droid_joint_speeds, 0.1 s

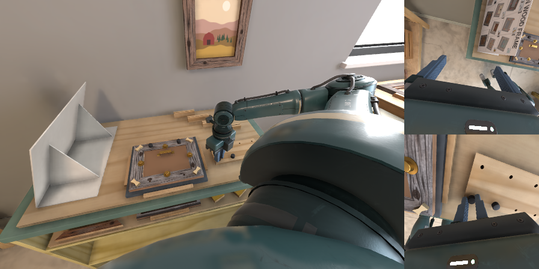R joints 37 87 -58 122 76 -73 38, 320 -388 42, 0 0 -100, -4 -100 0, 17. L joints 112 35 -79 60 96 -99 -6, 596 253 413, 29 -19 -94, -56 -83 -1, 110. Torso joints 447. Base. Head -45 42. Camera 88 -59 522, 52 -53 -67, -71 -71 0

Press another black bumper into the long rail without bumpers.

[0.00, 0.00, 0.00, 0.00, 0.00, 0.00, 0.00, 1.00, 0.00, 0.00, 0.00, 0.00, 0.00, 0.00, 0.00, 0.00, 0.000, 0.000, 0.000, 0.00, 0.00, 0.00]
